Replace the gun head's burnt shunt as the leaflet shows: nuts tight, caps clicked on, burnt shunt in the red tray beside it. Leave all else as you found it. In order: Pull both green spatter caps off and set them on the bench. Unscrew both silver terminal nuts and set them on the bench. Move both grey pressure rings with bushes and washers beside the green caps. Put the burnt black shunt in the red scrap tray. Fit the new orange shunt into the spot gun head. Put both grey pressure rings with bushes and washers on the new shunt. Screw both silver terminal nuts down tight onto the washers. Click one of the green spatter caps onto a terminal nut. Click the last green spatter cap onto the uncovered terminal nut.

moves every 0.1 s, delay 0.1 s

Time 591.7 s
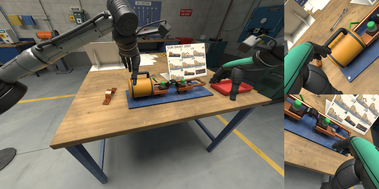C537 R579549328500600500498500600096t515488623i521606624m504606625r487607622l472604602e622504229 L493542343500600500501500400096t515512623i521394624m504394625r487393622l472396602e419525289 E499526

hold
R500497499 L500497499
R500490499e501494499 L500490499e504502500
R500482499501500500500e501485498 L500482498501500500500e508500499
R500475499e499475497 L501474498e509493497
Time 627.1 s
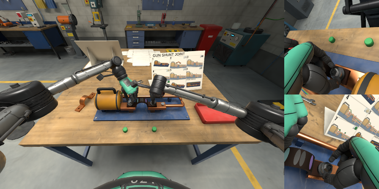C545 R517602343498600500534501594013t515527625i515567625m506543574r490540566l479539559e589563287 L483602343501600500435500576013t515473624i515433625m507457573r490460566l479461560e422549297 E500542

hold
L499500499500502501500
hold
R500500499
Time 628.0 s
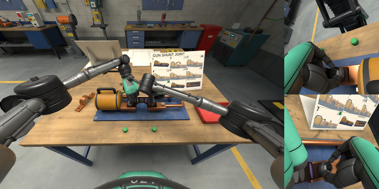C545 R517602343500600500558500581009t515530625i515564626m506543574r490540566l478539560e581565290 L483602343500600500459500591009t515470624i515436626m506456574r490460566l479461560e430547299 E500542

R500500500500495500500t500505500i500495500 L500500500500495500500t499496500i500501500
R500500500500489500500t500501499i500498499 L500500500500489500500t500496500
R500500500500478500500t500507497i501492497m500500499r500500499l501501499 L500500500500478500500t501498499i501505499
R501500500499460500500t501514495i502486495m500500497r500500497l501500497e536488488 L500501499500460500500t501492497i502512497m500500498r500500499l500500498e460505486
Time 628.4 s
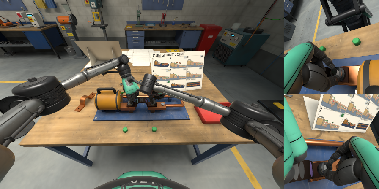C545 R517602343500600500552500586005t515533625i515562626m506543574r490540566l478539560e583565289 L483602343500600500452501588005t515467625i515437626m506456574r490460566l479461560e428548299 E500542

R501500500499445501500t501517494i503483494l501500497 L499500499501445500500t502486495i503517494m500500497r500500497
R501500499500438501500m500500497r500500497l501500497 L498500499500438499500t502483494i503519493m500500497l501500497
R501500499500438501500m500500497r500500497l501500497e538482479 L498500499500438499500m500500497r500500497e448499469
R501500499500442501500m500500497e527478486 L499500499500441499500i502517494m500500497r500500497l501500497
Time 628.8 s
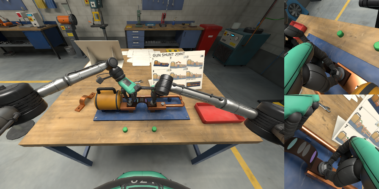C545 R517602343501600499487501599003t516534624i516560625m506543571r490540563l479539557e598559283 L483602343499600500408499538003t514466624i516440625m507456572r490460564l479461558e410550291 E500542

R500500500500445502500m500500497r500500497l500500498e518469496 L499500499501445499500m500500497r500500497
R501499500500449502500e508470504 L499500499501449499500m500500497r500500497l500500498
R501499501500452501500m500500497r500500497l500500498 L499500498500452499500m500500497r500500497l500500498e484498486
R501500501499453501500 L499501498500453499500
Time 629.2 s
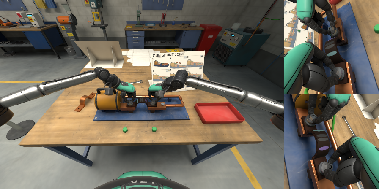C545 R517602342501600500421501561003t515534624i516561625m507544568r491540560l479539554e606549280 L482602343499600500407499462003t514466624i515439626m507456568r491460560l479461555e396546282 E500542

R501499500499451501500i503483494m500500497r499501498l500501498 L499501499500452500500t504485495m500500497r500499498l500499498
R500500500499450501500 L500501499500450501500
R500500500500446500500 L500501499500446501500
R500500500499441500500t501515495m500501498r500501499l500501499e453500528 L500501499500441502500m500499498r499499499l500499499
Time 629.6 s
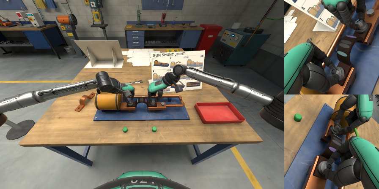C545 R517602343500600500400500499003t516534624i516561625m507544564r490540557l479540552e599550286 L482602343501600500451500413003t515465624i515439626m507456565r491459558l479460552e395548280 E500542

R500500500499437500500 L500501500500438502500
R500499500499437500500e439487528 L500501501500437502500e549514528
R500499499499452500500r500502499l500501500 L500501500500451501500t501485495r500499499l500499499
R500499500499475499500 L500500500500475502500
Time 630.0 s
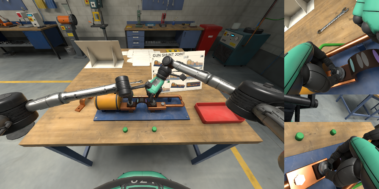C545 R517602343499600501434500425003t515534624i516561625m507545563r490541557l478541551e579549297 L482602343501600500532499405004t516466624i515439626m507455563r490459557l478459551e409554289 E500542

L500501500500493502500
hold
hold
R500499500500501499500t501511497i501488496 Lt501489497i502512496r500499500
